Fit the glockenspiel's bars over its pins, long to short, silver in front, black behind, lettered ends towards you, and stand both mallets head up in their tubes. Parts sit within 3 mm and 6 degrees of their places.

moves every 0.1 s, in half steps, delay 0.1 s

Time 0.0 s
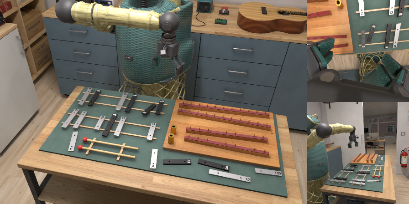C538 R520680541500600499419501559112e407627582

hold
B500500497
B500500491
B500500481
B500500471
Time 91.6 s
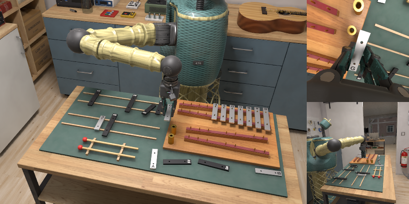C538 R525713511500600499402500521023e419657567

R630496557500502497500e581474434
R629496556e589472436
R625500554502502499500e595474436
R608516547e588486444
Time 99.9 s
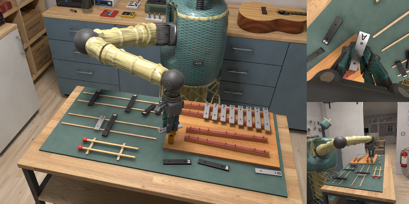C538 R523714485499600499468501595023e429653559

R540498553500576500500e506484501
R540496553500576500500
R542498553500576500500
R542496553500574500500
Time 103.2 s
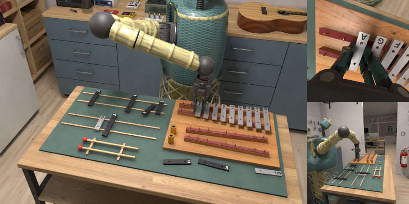C538 R560728533499600500597501477023e449631553

hold
hold
R500500500500500500510
R500500500500500500504
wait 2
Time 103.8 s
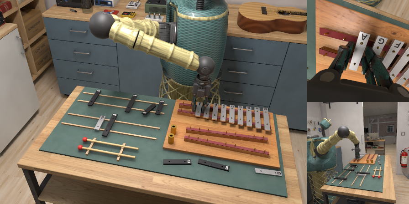C538 R560728533499600500597501477029e449631553

hold
hold
R501488502
R501468502
R511448484500496500504
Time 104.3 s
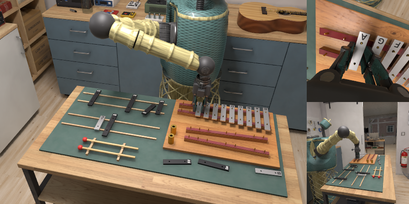C538 R560727533499600500597501477027e449631553

R528438457500488500500e519486496
R546450428500474500508e539502476
R558476407500456500500
R564494395500446500505
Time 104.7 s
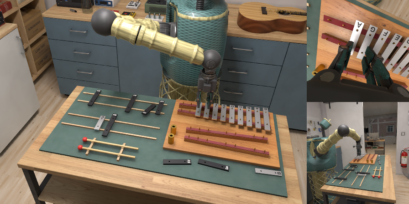C538 R566715525499600499599501487037e453628552

R566500391500440500500
R567502392500438500504
R567502392499438498500
R570502390499438498505
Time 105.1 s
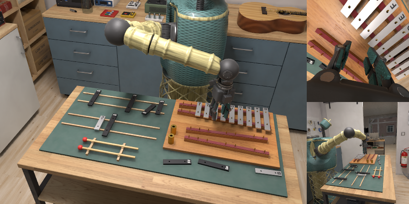C538 R579714502499600500596501529046e469635541

R570502390499438498500e585548454
R568502391499438498505
R567504392499438498500
R567504392497438500505
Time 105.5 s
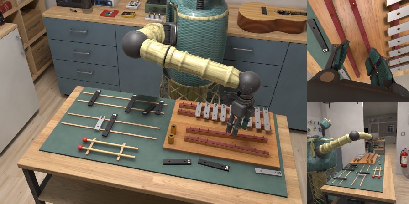C538 R594714478500600501572500569057e487645531

R567508392497440500500
R561512402497450500500
R552518416497466500500
R541516434496482501500
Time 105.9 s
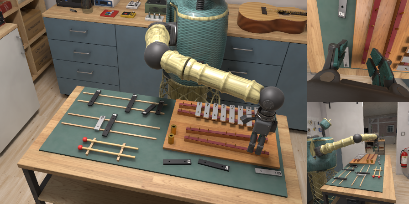C538 R608715455499600501537499593062e511654525

R530514453496492501500
R517508472497498500503
R507504490497500500503
R502502499
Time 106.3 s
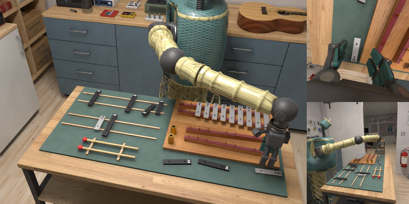C538 R614718444499600501529500596065e525659524

hold
hold
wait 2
R497500500
hold
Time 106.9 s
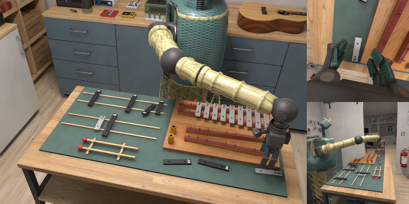C538 R615718444499600499529501596065e525659524

R510504497500498500483
R532512496
R560526493500494500460
R583538488500488500466
